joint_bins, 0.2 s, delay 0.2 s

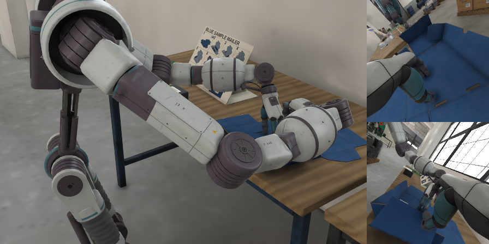R joints 56 38 -49 75 119 -70 -80, 698 -129 961, -1 47 -88, -3 88 47, 33, tips 22 22 138, 23 96 141, 8 54 93. L joints 51 20 -40 68 72 -76 -66, 726 58 823, 1 0 -100, -3 100 0, 60, tips 21 -18 153, 30 -99 155, 6 -98 154. Torso joints 557. Base. Camera -107 -1374 1741, 27 84 -47, 95 -31 -2

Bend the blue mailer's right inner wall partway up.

126 131 132 127 131 124 125 73 128 128 128 128 128 128 128 128 128 128 128 128 128 128 128 128 141 128 128 128 128 128 128 128 128 128 128 128 128 128
